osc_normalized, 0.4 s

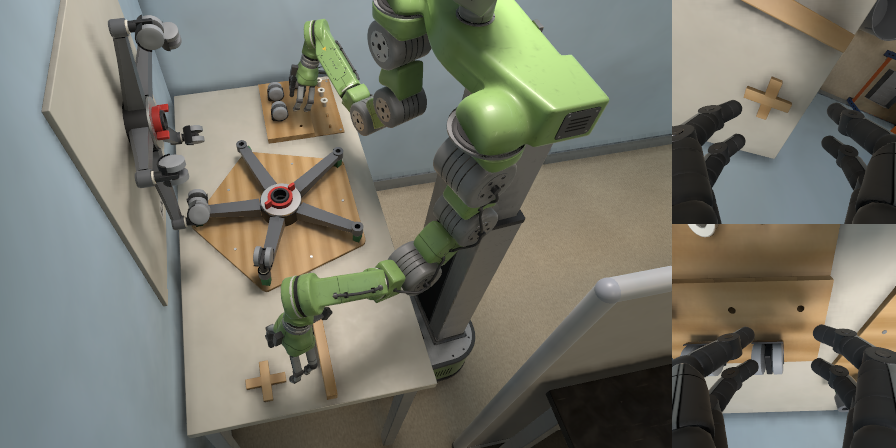R 251 -563 89, 27 -1 -96, 7 100 1, 53, tips 18 -35 146, 18 35 146, -18 35 146, -18 -35 147. L 482 300 139, 19 6 -98, -30 95 0, 78, tips 18 47 146, 18 -47 147, -18 -47 146, -18 47 147. Base. Camera 499 719 1259, -16 -54 -82, -96 28 1

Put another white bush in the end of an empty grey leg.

[-0.376, -0.324, -0.187, -0.005, 0.025, 0.003, 0.15, 0.000, 0.000, 0.000, 0.000, 0.000, 0.000, 0.000, 0.000, 0.000, 0.000, 0.000, 0.000, 0.001, -0.002, 0.000, 0.000, 0.000, 0.000, -0.24, 0.000, 0.000, 0.000, 0.000, 0.000, 0.000, 0.000, 0.000, 0.000, 0.000, 0.000, 0.000, 0.000, 0.000, 0.000]
